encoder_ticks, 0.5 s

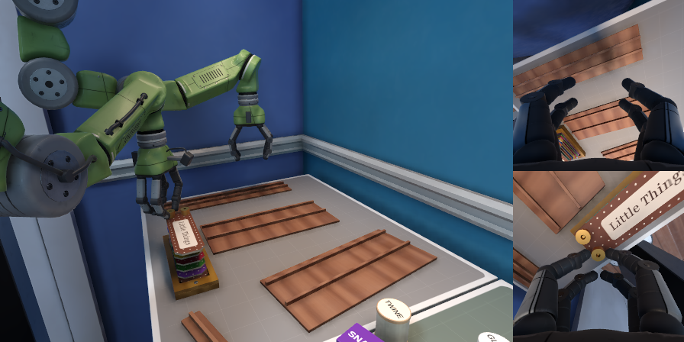R joints -62 -33 65 77 126 139 -47, 238 95 95, 0 1 -100, -57 -82 -1, 20, tips 18 -18 146, 18 18 146, -18 10 143, -18 -9 143. L joints 12 -10 74 42 130 135 -82, 516 288 139, 0 0 -100, 94 -35 0, 67, tips 18 42 147, 18 -42 146, -18 -42 147, -18 42 147. Torso joints 759. Base. Camera 241 -589 386, 30 90 -31, 94 -33 -5
1345,1674,2790,2921,3486,3635,1516,20,18,-18,146,18,18,146,-18,10,143,-18,-9,143,2180,1939,2893,2523,3523,3583,1113,67,18,42,147,18,-42,146,-18,-42,147,-18,42,147,759,0,0,2048

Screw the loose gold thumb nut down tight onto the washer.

1359,1563,2916,2860,3540,3555,843,21,18,-18,146,18,18,146,-18,18,146,-18,-18,147,2180,1939,2893,2523,3524,3583,1113,68,19,41,147,18,-42,146,-18,-42,147,-18,42,146,759,0,0,2048
